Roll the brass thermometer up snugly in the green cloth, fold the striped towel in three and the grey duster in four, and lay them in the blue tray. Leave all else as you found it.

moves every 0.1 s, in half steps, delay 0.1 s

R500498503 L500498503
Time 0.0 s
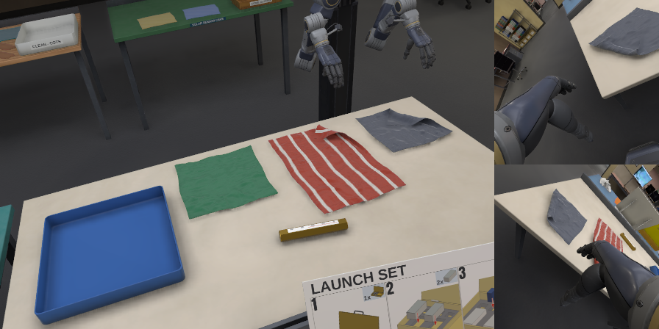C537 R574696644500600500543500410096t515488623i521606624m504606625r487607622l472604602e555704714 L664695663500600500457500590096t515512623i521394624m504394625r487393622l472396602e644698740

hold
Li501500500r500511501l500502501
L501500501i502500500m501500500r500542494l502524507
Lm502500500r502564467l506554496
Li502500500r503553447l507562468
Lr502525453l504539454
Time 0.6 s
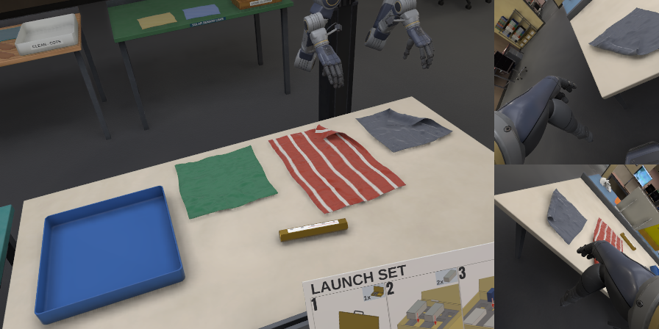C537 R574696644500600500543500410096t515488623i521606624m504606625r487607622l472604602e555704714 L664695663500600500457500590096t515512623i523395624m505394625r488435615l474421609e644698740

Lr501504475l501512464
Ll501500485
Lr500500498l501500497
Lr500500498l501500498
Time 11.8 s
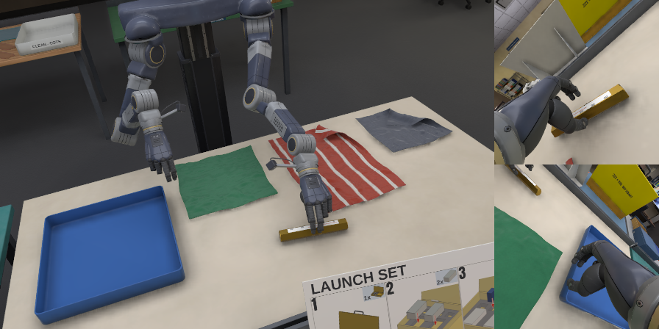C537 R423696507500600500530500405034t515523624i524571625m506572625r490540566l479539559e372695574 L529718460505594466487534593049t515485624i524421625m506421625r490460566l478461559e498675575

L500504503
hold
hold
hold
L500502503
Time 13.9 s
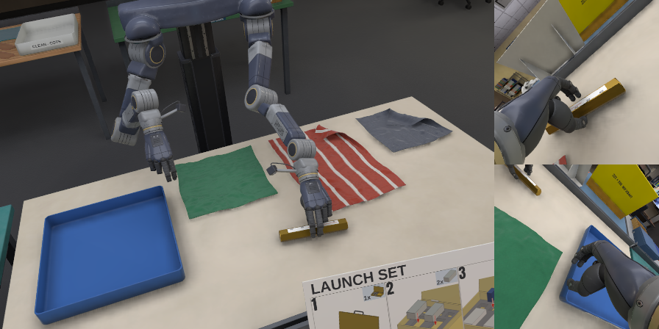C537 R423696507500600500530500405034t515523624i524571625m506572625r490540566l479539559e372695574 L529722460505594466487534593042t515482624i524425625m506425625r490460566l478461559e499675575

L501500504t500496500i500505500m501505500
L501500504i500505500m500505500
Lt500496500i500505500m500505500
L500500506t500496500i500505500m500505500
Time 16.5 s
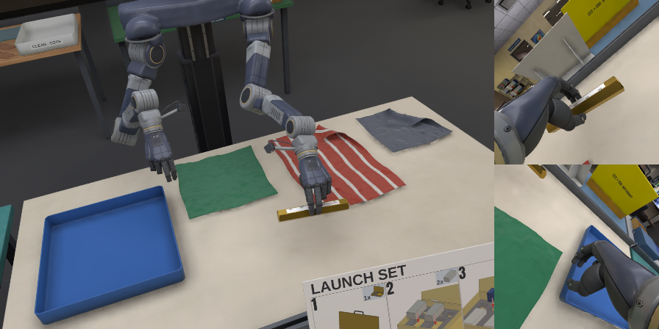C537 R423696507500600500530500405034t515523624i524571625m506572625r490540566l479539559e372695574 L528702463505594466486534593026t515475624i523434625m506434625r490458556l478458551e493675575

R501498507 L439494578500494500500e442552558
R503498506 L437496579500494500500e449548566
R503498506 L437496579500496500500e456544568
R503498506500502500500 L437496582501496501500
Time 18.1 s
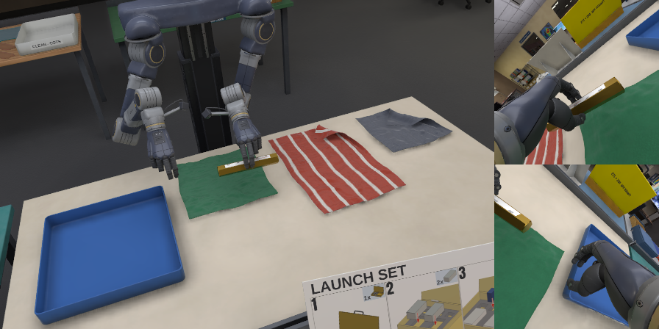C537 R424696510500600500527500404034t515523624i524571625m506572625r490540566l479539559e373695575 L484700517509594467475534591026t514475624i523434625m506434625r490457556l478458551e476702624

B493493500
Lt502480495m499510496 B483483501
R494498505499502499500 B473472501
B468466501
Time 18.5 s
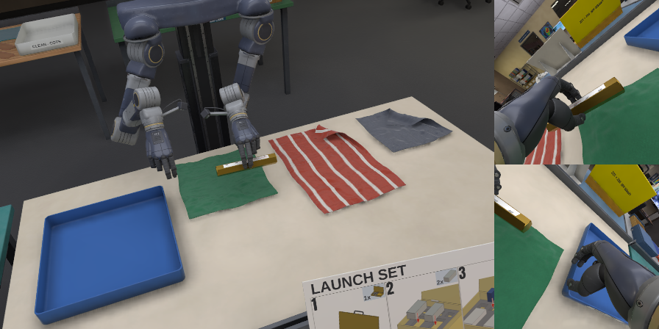C537 R421696512499600500528501404034t515523624i524571625m506572625r490540566l479539559e369695577 L482700518508594468474534591026t514475624i523434625m506434625r490457556l478458551e471702626

R491498505 B467465501
B472471501
L509502498500498500500 B481481501
hold
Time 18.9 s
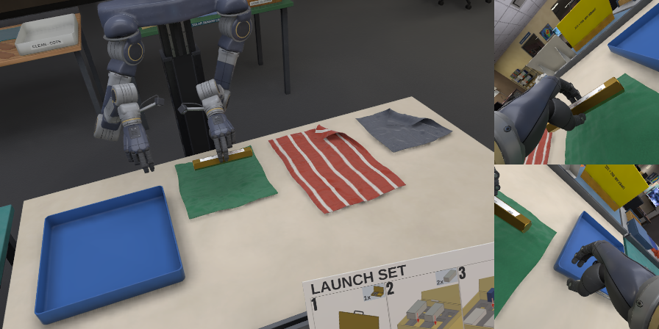C537 R401696521501600499527499404034t515522624i524571625m506572625r490540566l479539559e351696586 L461699528510594467475534590026t515475624i523434625m506434625r490457556l478458551e453702635

hold
hold
hold
hold
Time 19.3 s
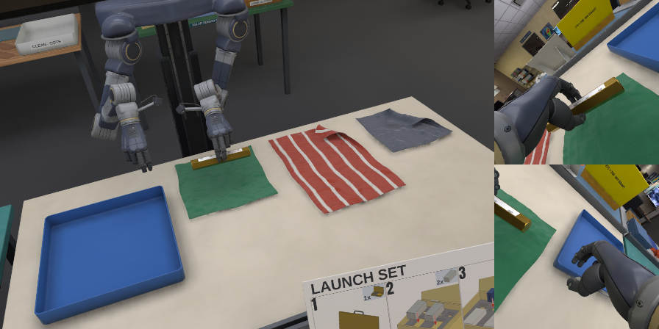C537 R402696522500600500527500404034t515522624i524571625m506572625r490540566l479539559e349695586 L462700529509594467474534590026t515475624i523434625m506434625r490457556l478458551e452702636

L491494505
R500498503
hold
hold
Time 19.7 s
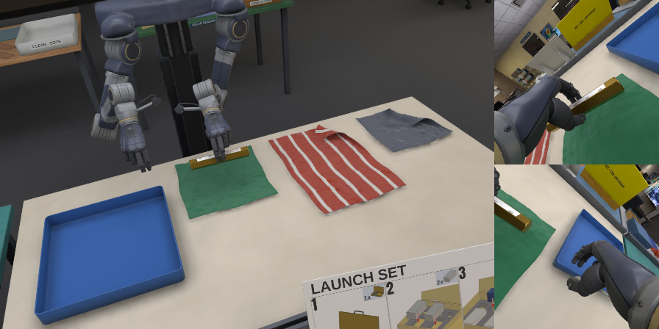C537 R400696522500600500527500404034t515522624i524571625m506572625r490540566l479539559e349696587 L460700529510594467474534590026t515475624i523434625m506434625r490457556l478458551e451702636

hold
L498528504
L498560504500502500500
L501578504
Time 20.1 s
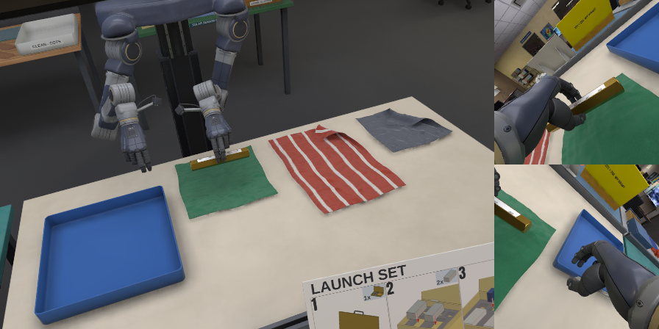C537 R400696522500600500527500404034t515522624i524571625m506572625r490540566l479539559e349696587 L460702529510594467474534590026t515475624i523434625m506434625r490457556l478458551e453703637

L503580503
L500566503500502500500
L500544503
L500520503
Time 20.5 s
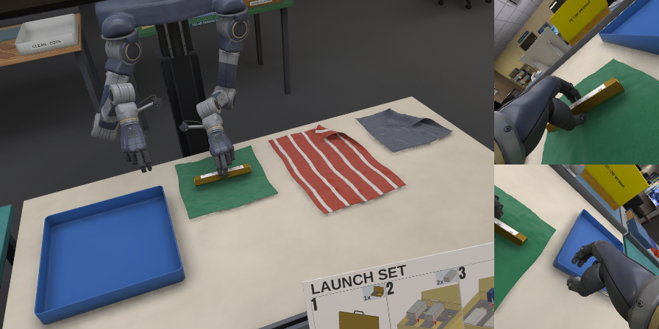C537 R401696522500600500527500404034t515522624i524571625m506572625r490540566l479539559e349696587 L460719529509594467475534591026t515475624i523434625m506434625r490457556l478458551e461706643

hold
L501500504
hold
L501500501t502485496i500507498m500507497
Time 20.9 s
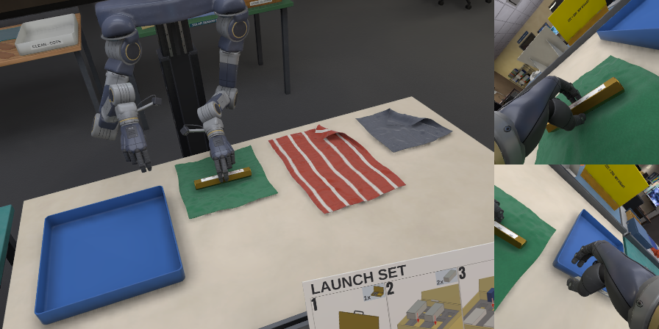C537 R400696522500600500527500404034t515522624i524571625m506572625r490540566l479539559e349696587 L460722529509594467475534591026t515475624i523434625m506434625r490457556l478458551e462707644

Lt501495499i500502499m500503499
L501498501t500501500i500499500m500499500
L503496500t500502500i499498500m500498500
L501496499t500503500i500497500m500496500
L500496500t500503500i500496500m500496500
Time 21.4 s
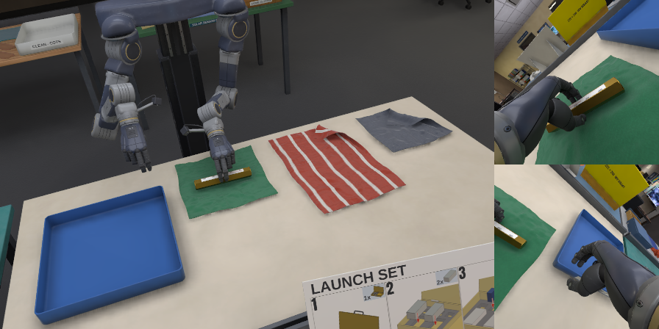C537 R400696522500600500527500404034t515522624i524571625m506572625r490540566l479539559e349696587 L460722529509594467476534591030t515477624i523433625m506433625r490457556l478458551e462706644

L501492501t500508500i500491500m500491500r500502503l500502504
L501472499510500505500t500506500i500492500r500503504l500501503
L502454496522498507500t500503500r500502506l501502506
L503448492529500508500l501500503e424460423
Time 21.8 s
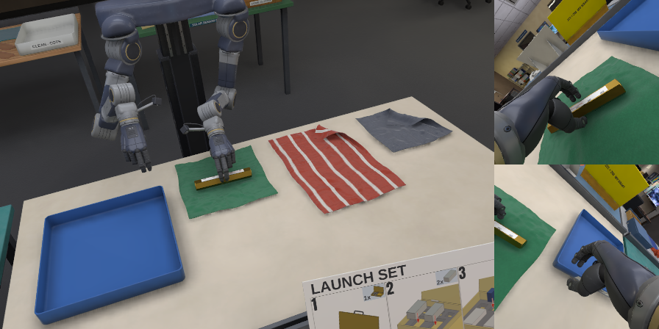C537 R400696522500600500527500404034t515522624i524571625m506572625r490540566l479539559e349696587 L461719529508595470475531592044t515484624i523425625m506425625r490459559l478460554e459706641

L505452487531500510500r500500503l500500503
L505470493521500505500r500500502l500500502
L503488500r500500502
Lr500500502
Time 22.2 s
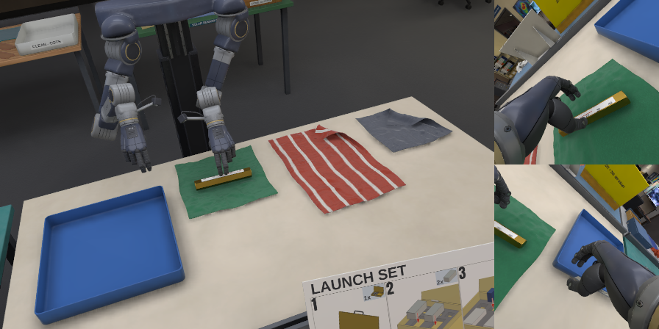C537 R400696522500600500527500404034t515522624i524571625m506572625r490540566l479539559e349696587 L461710527503599490474510596046t515484624i523423625m506423625r490460563l478460557e446697626

Lr500500502l501500501
R506500500t500498500i500502500m500502500 L503500500t500496500i500503500m500504500l501501501
R523508487500498500500 L517500492500502500500t501496500i500501500m500502500
R545516475 L532500484501504501500t501490499i500504500m500504499r500500498l500500499
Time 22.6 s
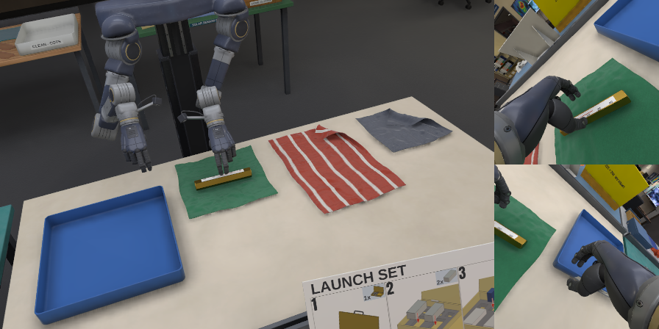C537 R401696522500600500527500404034t515522624i524572625m506572625r490540566l479539559e349696586 L461710527503599490474510596045t515483624i523423625m506423625r490460565l479461559e446697626

R564520466500496500500 L546502479504504502500t500498500i500501500m500501500r500500501l500500501
R572524461500494500500 L553502475504504502500t500492499i500504500m500505499r500500499l500500499
R575526458 L555502474504506502500t500503500i500501500m500500501r500500501l500500501
R575524458497496500500 L555502474504506502500
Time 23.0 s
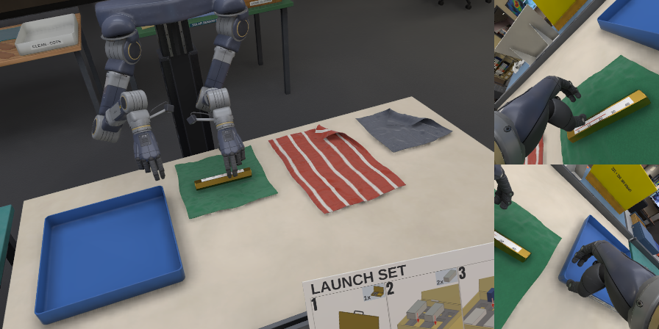C537 R413701514500600501530501405037t515521624i524573625m506574625r490540566l479539559e354693579 L470711522502600493477507597035t515477624i523426625m506427625r490460566l479461559e447695619

R575524458497494500500 L555502474504504502500r500500501
R575524458e536474456 L553500475504504502500
R575524458499496499500e539472456 L553500475506506500500
R571526459499496499500 L549504477503506500500
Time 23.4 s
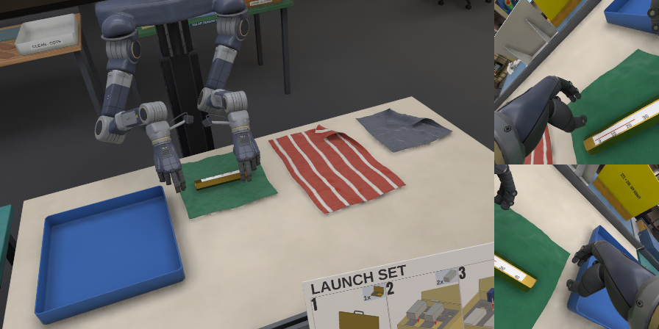C537 R430707504499600500533500406038t515521624i524573625m506574625r490540566l479539559e362688569 L482711516500600497480503598038t515479624i523427625m506427626r490460566l478461560e451691609

R559530467499496499500 L542512481503504500500
R543530476 L533516486
R523518490 L517510492
L504504499500500500500
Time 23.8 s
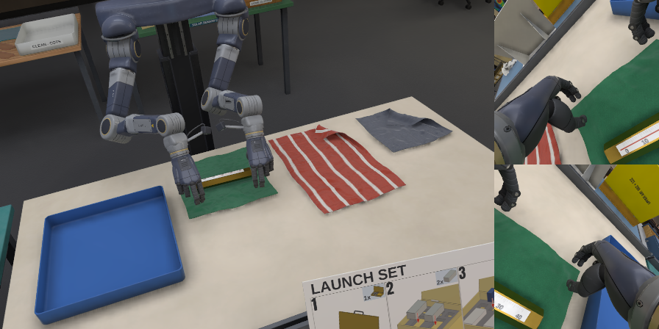C537 R443714496500600500536500407038t515521624i524573625m506574625r490540566l479539559e370684563 L491714511500600500484500599038t515480624i523427625m506427626r490460566l478461560e456687602

R499498501 L500498503
hold
hold
hold
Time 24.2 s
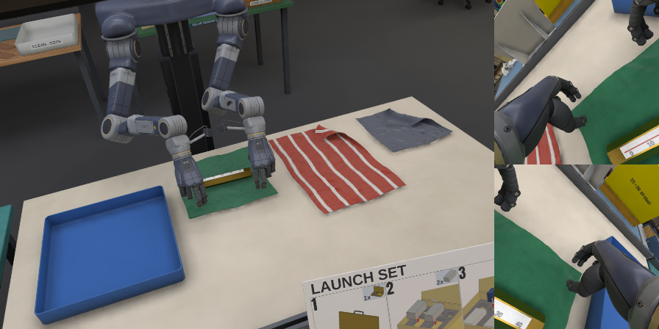C537 R444714496500600500536500407038t515521624i524573625m506574625r490540566l479539559e371684563 L492714511500600500484500599038t515480624i523427625m506427626r490460566l478461560e456687602

L500500503
L499500501
hold
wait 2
R500526500501498501500 L501526499
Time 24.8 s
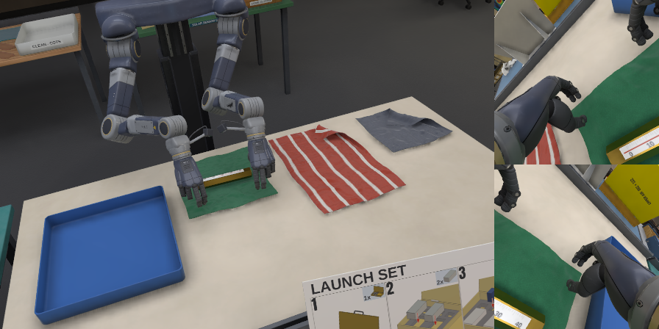C537 R444714496500600500536500407038t515521624i524573625m506574625r490540566l479539559e371684563 L492714511500600500484500599038t515480624i523427625m506427626r490460566l478461560e456687602

R501552499 L503552497503500500500
R501552499503500500500 L503554500e504506504
R501538501 L500538500
R500520503 L499520501
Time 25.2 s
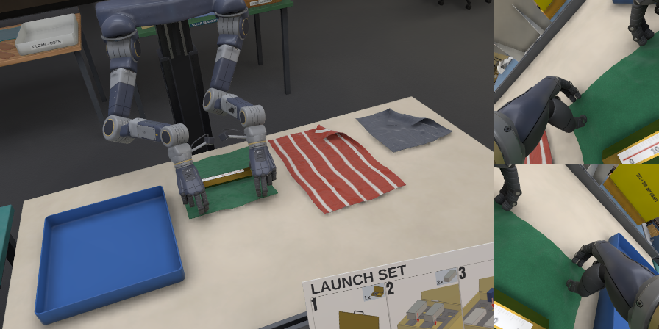C537 R444723495499600501537501407038t515521624i524573625m506574625r490540566l479539559e371686565 L492723510500600502483498599038t515480624i523427625m506427626r490460566l478461560e457689603

hold
hold
Rm501500501 Li501499500
Rt500504501i500497501m501497501 Lt500496500i501502500m501503500
R498506507i500496501m500496501 L498506507i501503500m500504500
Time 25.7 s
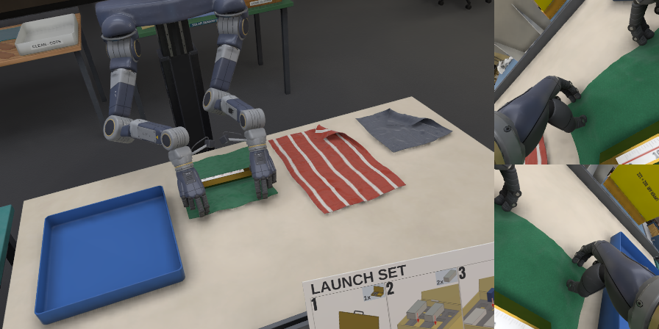C537 R444724495500600500536500407037t515521624i523573625m506573625r490540566l479539559e371687565 L492724510500600500483500599037t515480624i523428625m506427625r490460566l478461560e457689604

Ri500496500m500496500 L498506510t500496500
R498508510t500506500i500494500m500495500 L498506510t500496500i500503500m500504500
R497508511t500506500i500494500m500495500 L498506510i500503501m500504501
R495508510t500506499i500495500m500495500 L500506511t500497501m500504501
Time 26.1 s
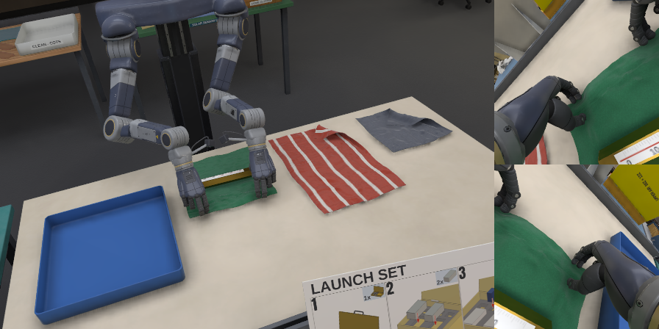C537 R444724496500600501537500407029t515525625i523569625m506569625r490540566l479539559e371687566 L492725511500600500483500599029t515475624i524431625m506431625r490460566l478461560e457690604

R495508510t501506500i500494500m500495500 L500506511t500497500i500503500m500504500
R495508510t500506500i500494500m500495500 L500508511t500496500i500505500m500505500
R497508508i500495500m500495500 Lt500495500i500505500m500505500
R497508508t500506500i500494500m500495500 L500506508m500505500
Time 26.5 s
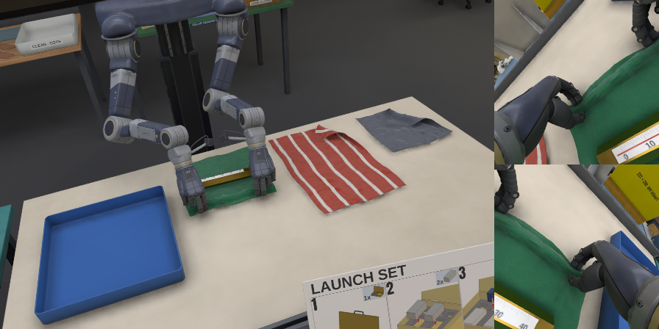C537 R443724497500600501537500407016t515531625i524562626m506562625r490540566l479539559e370688567 L491724512500600500484500599021t515472624i524435625m506436625r490460566l478461560e457690605

R495508510t500506500i500494500m500495500 L500508511t500496500i500504500m500505500
R495508510t501506500i500494500m500495500 L500508511t500495500i500504500m500505500
R495508510t501506500i500494500m500495500 L500508511t500496500i500504500m500505500
R495508507t500507500i500494500m500495500 L500506511t500496500i500504500m500505500
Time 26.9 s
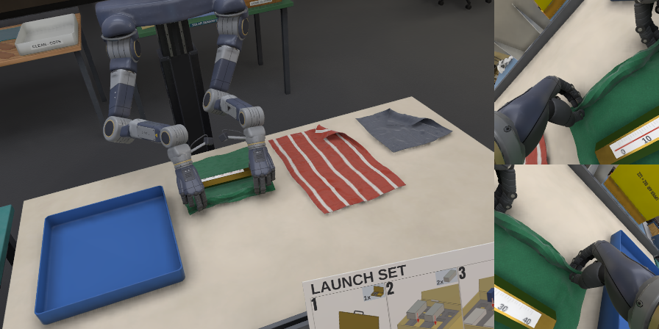C537 R443724499500600501537501407004t515537625i524556626m506556625r490540566l479539559e370689567 L491724513500600500484500599010t515466624i524440625m507442625r490460566l478461560e456691606

R495508507t500507500i500493499m500495500 L501506510t500496500i500504500m500505500
Rt500505499i499493498m500494499 Lt500496500i500504500m500505500
Rt500503498i499496498m500498499 Lt500496500i500504500m500505500
Rt501513497i498493498m499494498r500500499 Lt500495500i500504500m500505500
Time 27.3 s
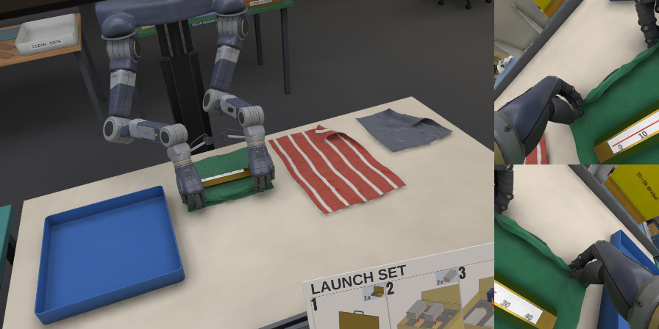C537 R442724499500600501537500407000t515539626i525552626m507553626r490540566l479539559e370689568 L491724514500600501484499599000t515462624i524445625m507448625r490460566l478461560e456692607

Rt501519495i497491497m499492497r500500497l500500498 L501508504t500494500i500505500m500503500
Rt502523493i497490496m499490496l500500497 Lt500498499m499501499
Ri496490496r500500497 Li499506499
Rt502523492m498490495r500500497l501501497 Lt500491497i498503499m499505498
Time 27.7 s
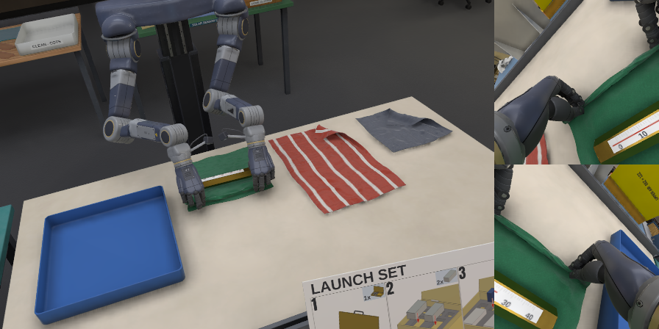C537 R442724500500600501537501407000t515539626i525549625m507552626r490540564l479539558e370689568 L491724514500600501484499599000t516461626i525448626m507449626r490460566l478461560e456691607

Rr500500497 Lt501486496i498505498m499508497r500500497l501500498
Rr500500497l501501498 Lt501481494i498507497m499510496
Rr500500497l500500498 L503508506i498507497r500500497l501499497
Rl500500498 Lr500500497l501500497
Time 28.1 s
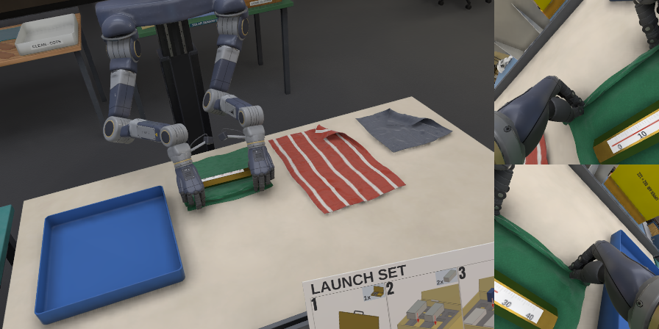C537 R443724500500600501537501407000t514540626i524549625m505551626r490540561l479540555e370689568 L491724514500600501484499599000t515461625i524450625m506450626r490460564l479461558e456691607

Rr500501497l500500498 Lt502481493r500500497
Rl500501498 Lr500500497l500500498
Lr500500497l500500498
Rr500501499 Ll500500498
R496506504l500501499 L503506506500500500500r500499497l500499498
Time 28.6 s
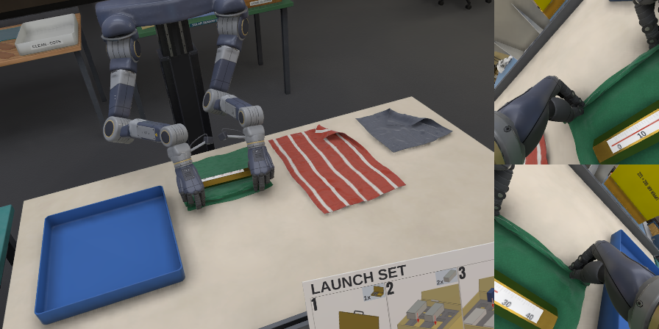C537 R443724500500600501537501407000t514540626i524550625m505551626r490541557l479541552e370689568 L491724514500600501484499599000t515461625i524450625m505451626r490460560l479460554e456692607

R494494514494502500500r499501499e487506509 L502492514496500498500l500499498
R489476526487502498500r499501499 L499476525489500497500
R487458536482500495500r499502499 L496460531482500495500r500499499l500499499
R486452540479500495500 L493452537479500495500l500499499
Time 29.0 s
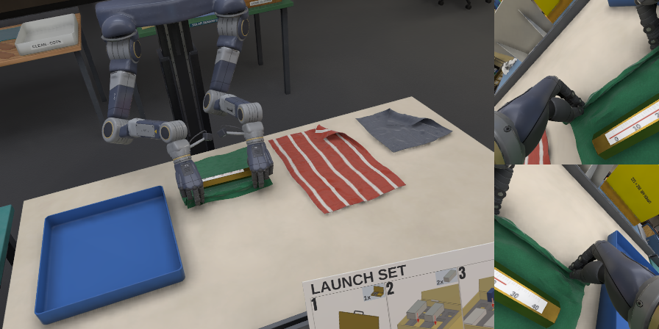C537 R442721503502600495536495407000t514540626i524550625m505551626r490542556l478542551e367691570 L490721517501600495484505599000t515461625i524450625m505451626r490459557l478459552e455694611

R485458543475500493500 L491456541475500493500r500499499
R485464546472500493500 L492464545471500492500r499499499
R484468547469500493500 L491470549469500490500
R485472546468500492500e493538593 L491472549471500492500r499498499
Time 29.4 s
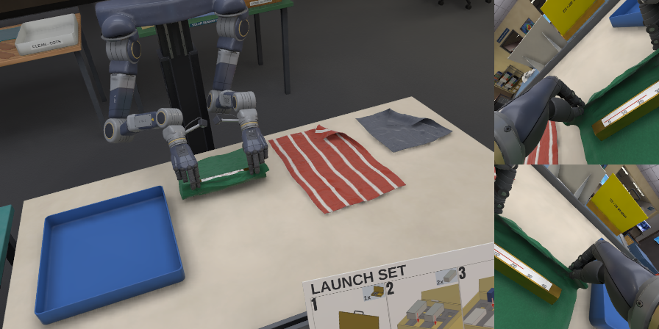C537 R439712512507597476536475410000t514540626i524549625m505551626r490543556l478542551e363698583 L488713525507597475485526595000t515461625i524450625m505451626r490458556l478458551e457701625

R492480529479502495500e497522562 L496480534479500495500
L501490513
R499500499
hold
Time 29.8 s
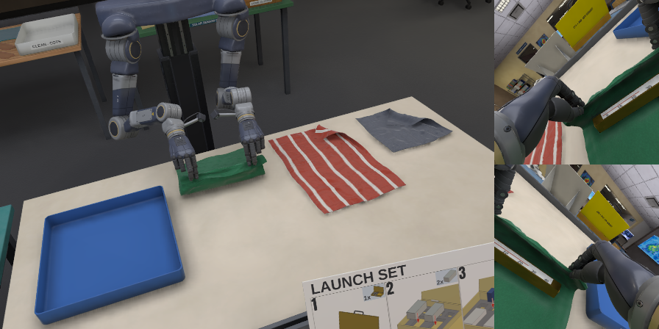C537 R438709517510593464534463414000t514540626i524549625m505551626r490543556l478542551e363704596 L487709530510593464486537592000t515461625i524450625m505451626r489457556l478458551e463706640

hold
hold
hold
Re514508515
